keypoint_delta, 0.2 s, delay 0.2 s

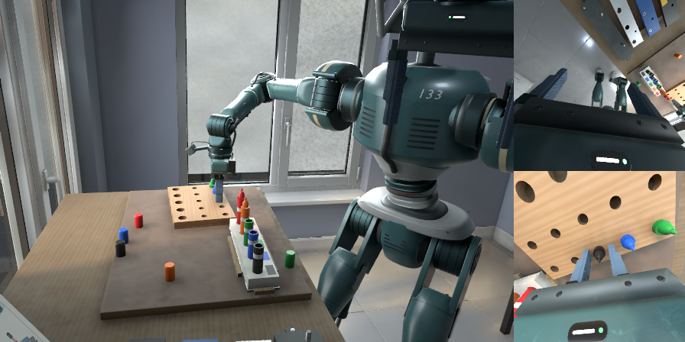R -90 459 1061, -1 100 0, -8 0 100, 32. L 206 86 417, 0 100 0, -71 0 70, 110. Base. Camera 509, 1 34 94, 100 -4 0

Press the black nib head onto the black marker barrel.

R500500500499500518501500482 L500500500
